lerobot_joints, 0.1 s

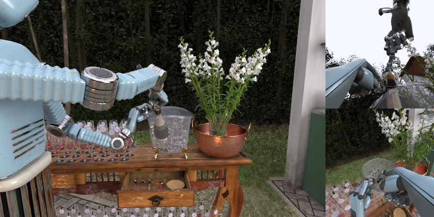R joints 85 -6 -54 48 94 -51 26, 429 389 1179, -67 29 -69, 56 81 -19, 0, tips 35 119 86, 32 166 128, 6 62 69, -10 58 62, -22 57 57. L joints -9 38 -10 89 -110 -72 143, 434 490 1128, 82 56 -8, -1 -13 -99, 0, tips 18 -80 126, 20 -93 126, 7 -73 76, -9 -63 63, -21 -61 55. Torso joints 535. Camera 487 -602 1342, 1 98 -18, 100 -1 -2
{"right_j1.pos": 85.1, "right_j2.pos": -5.9, "right_j3.pos": -54.4, "right_j4.pos": 47.7, "right_j5.pos": 94.3, "right_j6.pos": -51.2, "right_j7.pos": 25.6, "right_grip.pos": 0, "right_thumb_x.pos": 34.8, "right_thumb_y.pos": 118.6, "right_thumb_z.pos": 85.5, "right_index_x.pos": 31.6, "right_index_y.pos": 166.2, "right_index_z.pos": 128.0, "right_middle_x.pos": 5.9, "right_middle_y.pos": 62.4, "right_middle_z.pos": 69.0, "right_ring_x.pos": -9.5, "right_ring_y.pos": 58.1, "right_ring_z.pos": 62.2, "right_little_x.pos": -21.5, "right_little_y.pos": 57.4, "right_little_z.pos": 56.8, "left_j1.pos": -8.8, "left_j2.pos": 38.2, "left_j3.pos": -9.7, "left_j4.pos": 88.5, "left_j5.pos": -110.3, "left_j6.pos": -72.3, "left_j7.pos": 143.1, "left_grip.pos": 0, "left_thumb_x.pos": 17.6, "left_thumb_y.pos": -80.4, "left_thumb_z.pos": 125.9, "left_index_x.pos": 19.5, "left_index_y.pos": -92.5, "left_index_z.pos": 126.4, "left_middle_x.pos": 6.8, "left_middle_y.pos": -72.8, "left_middle_z.pos": 75.9, "left_ring_x.pos": -9.3, "left_ring_y.pos": -62.9, "left_ring_z.pos": 63.3, "left_little_x.pos": -20.9, "left_little_y.pos": -61.4, "left_little_z.pos": 55.5, "t1.pos": 534.6}

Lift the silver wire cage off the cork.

{"right_j1.pos": 85.4, "right_j2.pos": -6.4, "right_j3.pos": -54.4, "right_j4.pos": 46.7, "right_j5.pos": 94.5, "right_j6.pos": -51.7, "right_j7.pos": 25.3, "right_grip.pos": 0, "right_thumb_x.pos": 34.8, "right_thumb_y.pos": 118.5, "right_thumb_z.pos": 85.5, "right_index_x.pos": 31.7, "right_index_y.pos": 167.3, "right_index_z.pos": 127.0, "right_middle_x.pos": 5.9, "right_middle_y.pos": 62.8, "right_middle_z.pos": 69.3, "right_ring_x.pos": -9.7, "right_ring_y.pos": 58.3, "right_ring_z.pos": 62.2, "right_little_x.pos": -20.9, "right_little_y.pos": 57.4, "right_little_z.pos": 56.5, "left_j1.pos": -11.2, "left_j2.pos": 36.9, "left_j3.pos": -7.3, "left_j4.pos": 96.0, "left_j5.pos": -102.4, "left_j6.pos": -66.8, "left_j7.pos": 139.5, "left_grip.pos": 0, "left_thumb_x.pos": 17.4, "left_thumb_y.pos": -97.3, "left_thumb_z.pos": 118.9, "left_index_x.pos": 22.2, "left_index_y.pos": -73.6, "left_index_z.pos": 119.3, "left_middle_x.pos": 7.3, "left_middle_y.pos": -69.9, "left_middle_z.pos": 73.8, "left_ring_x.pos": -10.3, "left_ring_y.pos": -63.8, "left_ring_z.pos": 61.5, "left_little_x.pos": -19.8, "left_little_y.pos": -61.3, "left_little_z.pos": 55.4, "t1.pos": 534.5}
